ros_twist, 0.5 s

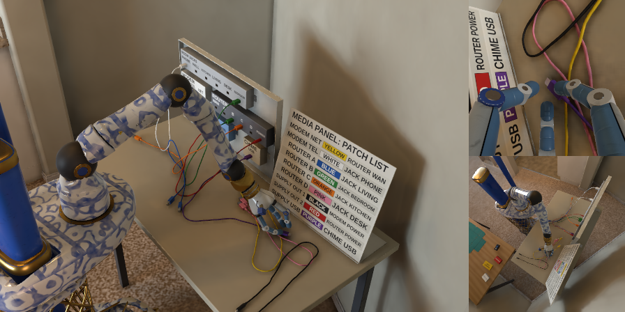R 490 -422 814, 20 -68 -71, -20 68 -70, 23, tips 0 -20 147, 17 9 146, -17 10 147. Base. Camera -570 -1078 2030, 62 50 -60, 63 -78 0

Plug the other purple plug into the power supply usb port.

twist: {linear: {x: 0.001, y: -0.015, z: -0.032}, angular: {x: 0.00, y: -0.01, z: -0.02}}
gripper: {position: 0.023}
thumb: {thumb_x: 0.000, thumb_y: 0.000, thumb_z: 0.000}
index: {index_x: 0.000, index_y: 0.000, index_z: 0.000}
middle: {middle_x: 0.000, middle_y: 0.000, middle_z: 0.000}
cmd_vel: {linear: {x: 0.000, y: 0.000}, angular: {z: 0.000}}
